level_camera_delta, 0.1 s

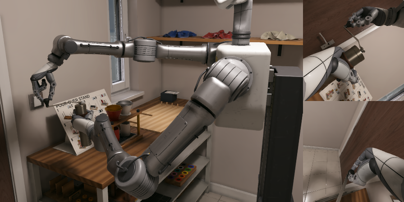R -438 310 1151, 9 99 -5, -92 7 -38, 7, tips 16 34 134, 17 66 135, 8 49 68, -11 46 60. L -308 401 1260, -3 -18 98, 100 8 5, 0, tips 18 -41 121, 22 -46 100, 6 -33 91, -9 -28 80. Base. Camera 1564, 0 27 96, 100 1 0

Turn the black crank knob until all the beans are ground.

R490503574501501501493t505518494i502485495m500500500r500499501 L501499500498499502500t509456478i499498457m499489465r500483471 B500500500
